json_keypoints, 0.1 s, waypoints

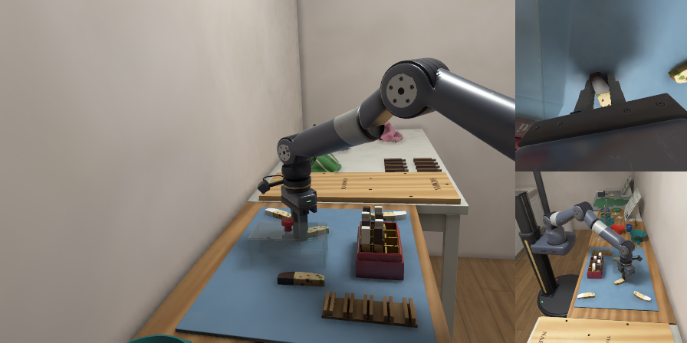R 632 -304 21, 0 -1 -100, 66 -75 0, 26. Base. Camera 360 604 463, 37 -89 -27, -93 -36 -8
{"arm": {"points": [631.6, -303.2, 140.6, 616.6, -286.5, 20.6, 646.7, -321.1, 20.7]}, "base": [0.0, 0.0, 0.000]}

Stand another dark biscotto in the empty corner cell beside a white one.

{"arm": {"points": [631.2, -302.9, 144.6, 617.0, -287.2, 24.5, 646.3, -320.4, 24.8]}, "base": [0.4, 0.5, 0.000]}
